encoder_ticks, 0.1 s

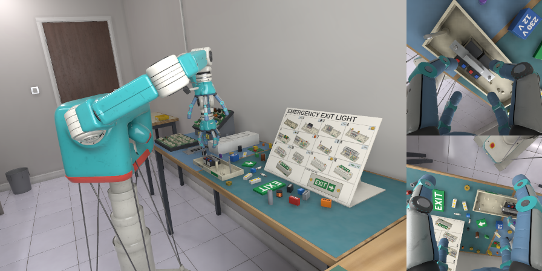R joints 109 36 -70 90 111 -98 -10, 418 -39 306, 0 0 -100, 0 100 0, 126, tips 0 -73 123, 72 0 123, 0 72 123, -72 0 123. L joints 119 56 -123 120 -73 50 102, 393 205 115, -1 0 -100, 85 52 0, 59, tips 0 36 123, 39 0 123, 0 -37 123, -39 0 123. Torso joints 377. Base. Camera 502 -1067 486, -10 96 -25, 99 8 -11
3291,2458,1255,3077,3307,936,1934,126,0,-73,123,72,0,123,0,72,123,-72,0,123,3400,2682,646,3410,1216,2621,3210,59,0,36,123,39,0,123,0,-37,123,-39,0,123,377,0,0,2048

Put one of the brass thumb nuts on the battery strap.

3291,2458,1255,3077,3307,936,1934,126,0,-73,123,72,0,123,0,72,123,-72,0,123,3399,2681,646,3410,1216,2621,3210,60,0,37,123,37,0,123,0,-36,123,-37,0,123,377,0,0,2048
